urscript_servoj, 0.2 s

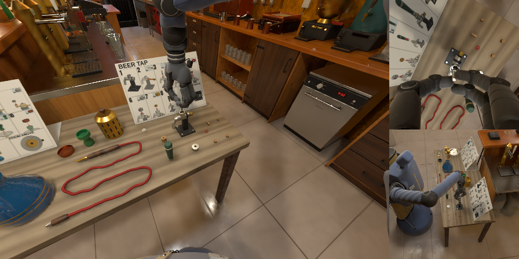R joints 125 13 -108 108 -70 28 -49, 659 83 171, 1 1 -100, -59 -81 -2, 0, tips 0 -12 158, 15 10 161, -15 4 158. Torso joints 480. Head 2 45. Camera 137 0 538, 71 3 -71, 4 -100 0
servoj([2.1735, 0.2300, -1.8914, 1.8873, -1.2134, 0.4843, -0.8574])
rq_move(255)
set_thumb([0.000, -0.012, 0.158])
set_index([0.015, 0.010, 0.161])
set_middle([-0.015, 0.004, 0.158])
set_torso([0.480])
set_head([0.0381, 0.7809])

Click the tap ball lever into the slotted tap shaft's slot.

servoj([2.1595, 0.2310, -1.8945, 1.9006, -1.2054, 0.4569, -0.8454])
set_thumb([0.000, -0.007, 0.155])
set_index([0.015, 0.004, 0.157])
